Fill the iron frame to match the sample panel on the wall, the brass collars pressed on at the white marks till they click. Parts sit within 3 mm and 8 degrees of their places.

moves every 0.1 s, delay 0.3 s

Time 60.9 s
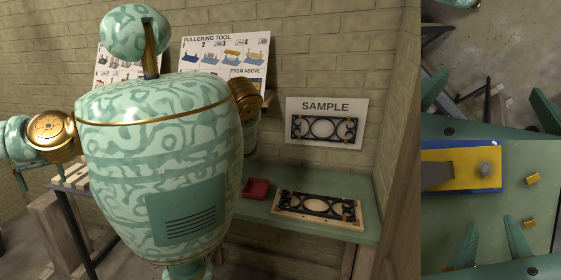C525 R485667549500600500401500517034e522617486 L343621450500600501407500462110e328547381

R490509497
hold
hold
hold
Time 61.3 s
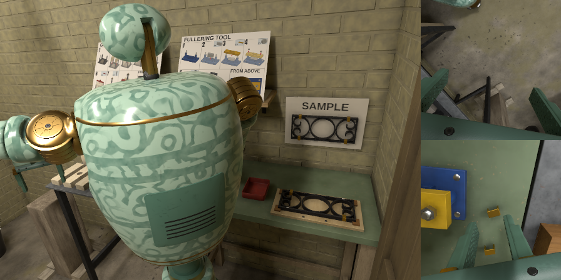C525 R467671544500600500400500504034e512617485 L343621450500600501407500462110e328547381

R501506501500498500500
R502513501500496500500
R502517501500497500500
R501518500
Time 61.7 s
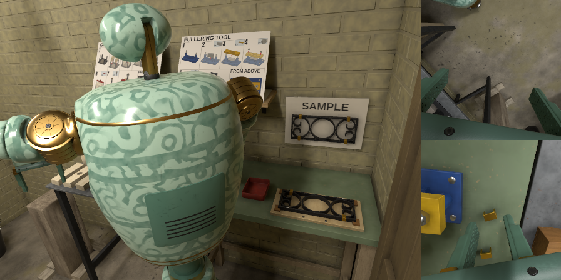C525 R467672544500600500400500504034e512617485 L343621450500600501407500462110e328547381

R500516500
R500512499
R500506500
hold
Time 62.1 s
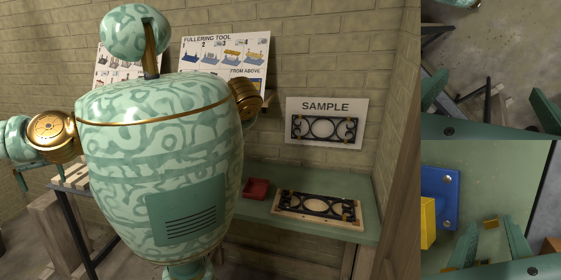C525 R468680544500600500400500500034e511616486 L343621450500600501407500462110e328547381

hold
R500500499500500500465
hold
hold
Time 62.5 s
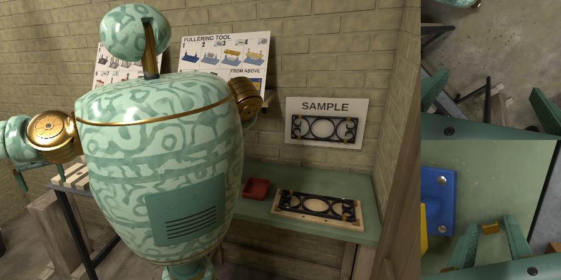C525 R468682545500600500400500500034e510616486 L343621450500600501407500462110e328547381

hold
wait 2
R501488500
R505477502500502500500
R522475507500507500500
